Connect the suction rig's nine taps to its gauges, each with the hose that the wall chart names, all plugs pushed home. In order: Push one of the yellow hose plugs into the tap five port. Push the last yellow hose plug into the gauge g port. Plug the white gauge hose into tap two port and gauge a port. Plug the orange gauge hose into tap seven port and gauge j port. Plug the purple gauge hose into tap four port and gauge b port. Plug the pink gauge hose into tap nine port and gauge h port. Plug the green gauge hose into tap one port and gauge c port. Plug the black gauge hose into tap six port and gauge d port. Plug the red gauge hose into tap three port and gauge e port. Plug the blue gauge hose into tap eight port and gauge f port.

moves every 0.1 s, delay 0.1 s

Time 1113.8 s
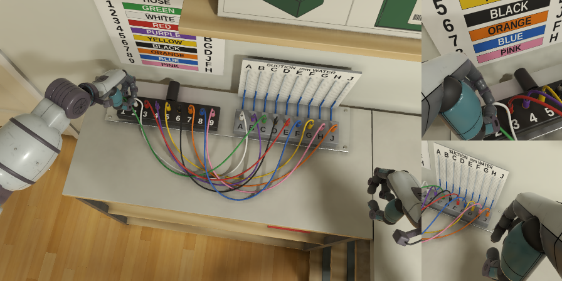C570 R595714294474597504515500599003t524541633i527575635m508555594e653688163 L439749380537593494485500401000t524453635i528434637m509446593e354705259

Lt503480487i504519486m500501496
Lt504477486i505521485
Lm500500496
Lt503478486m500500496
Lm500500496
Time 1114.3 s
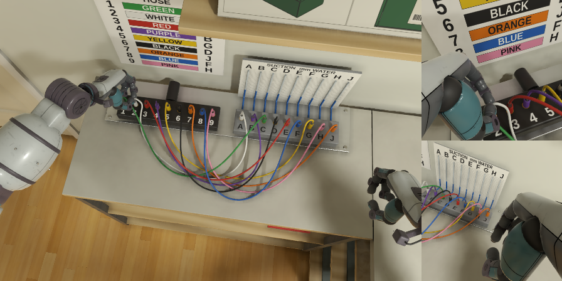C570 R595714294474597504515500599003t524541633i527575635m508555594e653688163 L439749380537593494485500401000t525452634i528435636m509446588e354705259

Lm500500496
L500501500m500500496
L500506500m500500496
L500511500m500500496
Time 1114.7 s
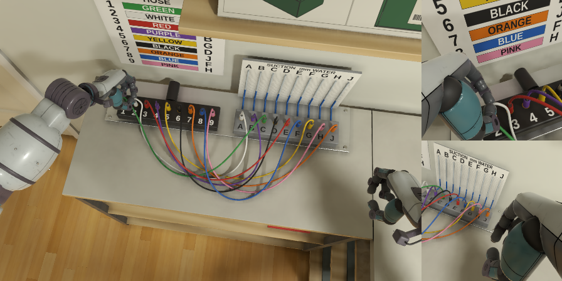C570 R595714294474597504515500599003t524541633i527575635m508555594e653688163 L439749380537593494485500401000t525452634i528435636m509446583e354705259

L500514500m500499497
L500515500
Lm500498499
L500513500t503478487
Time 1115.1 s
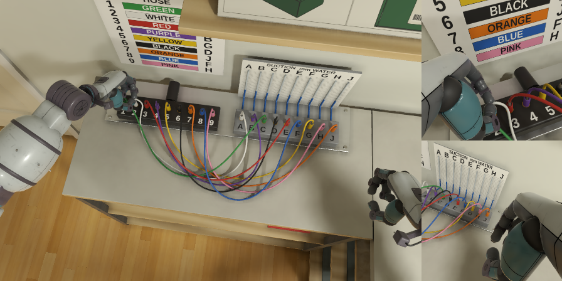C570 R595713293474597504515500599003t524541633i527575635m508555594e653688163 L439751380537593495485501401000t525452633i528435635m509444579e354706259

L500514500
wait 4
L500510500
L500506500
L500502500
L500501500
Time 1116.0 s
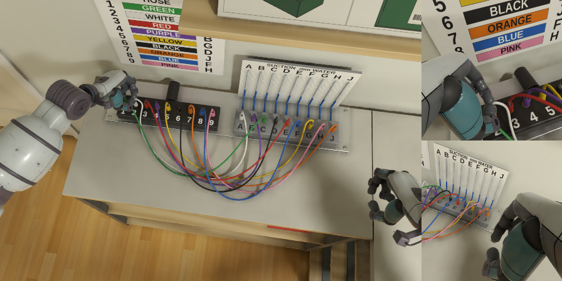C570 R595714293474597504515500599003t524541633i527575635m508555594e653688163 L439750380537593494485500401000t525452634i528435635m509444579e355706259

L500502500
L500502500
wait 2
Lt503480488i504518488m500500501
Lt501490493i502507494m500501506
Lt500502498i500495499m500502510
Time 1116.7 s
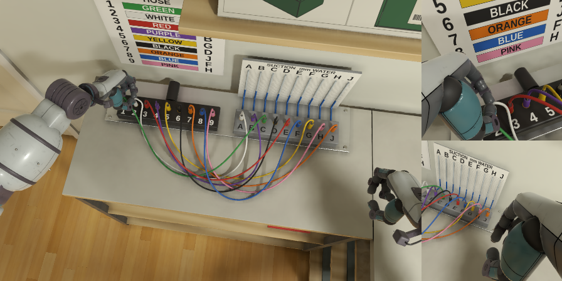C570 R595714294474597504515500599003t524541633i527575635m508555594e653688163 L439750380537593494485500401000t525452634i528434635m509444581e355705259

Lt500506500i499491500m500500508
Lt499507500i498490500m500500508
Lt499507501i498492501m500500507
Lt499503500i499497500m499500507
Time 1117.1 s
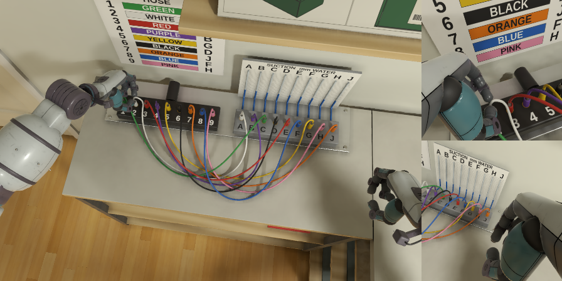C570 R595714294474597504515500599003t524541633i527575635m508555594e653688163 L439750380537593494485500401003t524459633i526424635m509446590e355706259

Lt500500501i500501500m499499505
L499500500t500499500i500502500m499499504
L498496501m500499503
L496489501
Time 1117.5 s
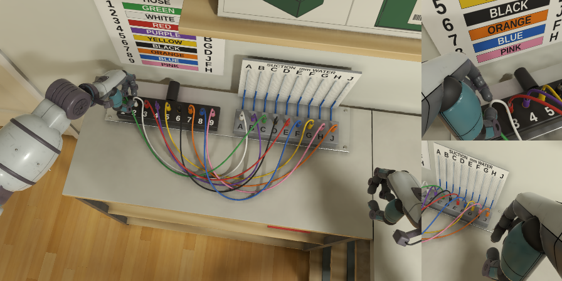C570 R595714294474597504515500599003t524541633i527575635m508555594e653688163 L439749380536593494485500401003t524459633i526424635m508446594e354705259

L494484500
L492477499500500501500m500500499
L491471496500500502500m500500498e496485498
L490466492500500502500e493483495
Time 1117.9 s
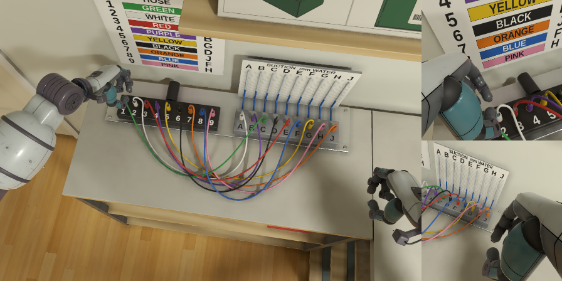C570 R595714294474597504515500599003t524541633i527575635m508555594e653688163 L435739380535593494485500401003t524459633i527425635m508445595e353701258

L489463487500500502500m500500498e491484493
L487461481e486486487
L485461475500500502500e483485484
L484464469e481486481
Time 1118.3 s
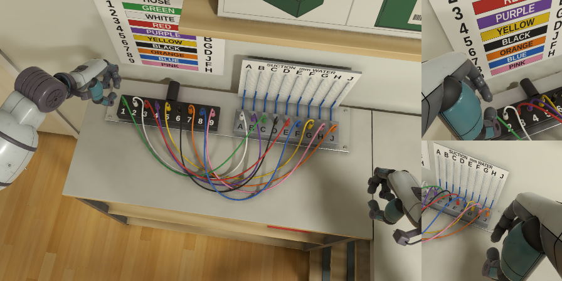C570 R595714294474597504515500599003t524541633i527575635m508555594e653688163 L429723372533594495485500401003t524459633i527425635m508445593e347695253

L484468464500501502500e478489476
L484473460e476491472
L484479458499500501500
L484482456499500501500
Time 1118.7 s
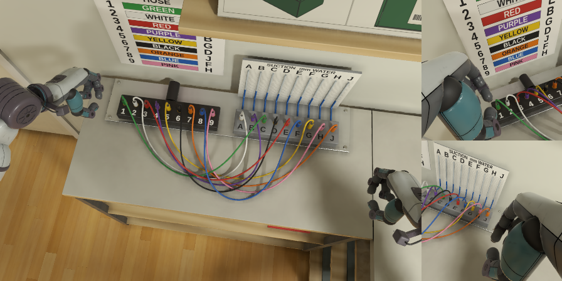C570 R595713294474597504515500599003t524541633i527575635m508555594e653688163 L422711355531595496485501401003t524459633i527425635m508445593e336691241

L484489454499501502500
L485493453
L486498455499501501500
L487503459499500502500
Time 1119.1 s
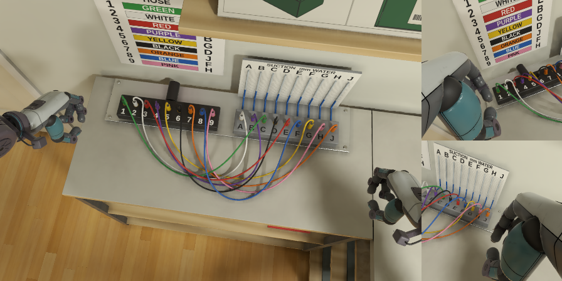C570 R595714294474597504515500599003t524541633i527575635m508555594e653688163 L416708337528596497485501401003t524459633i527425635m508445593e328691230

L490508465
L493512473498501501500
L495515482
L497513490499500501500
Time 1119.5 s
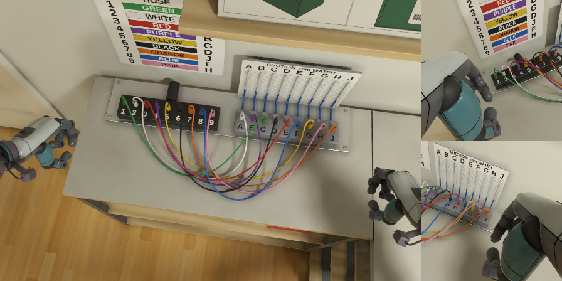C570 R595714293474597504515500599003t524541633i527575635m508555594e653688163 L411711324526596496485500401003t524459633i527425635m508445593e321692217

L499507496
hold
hold
hold
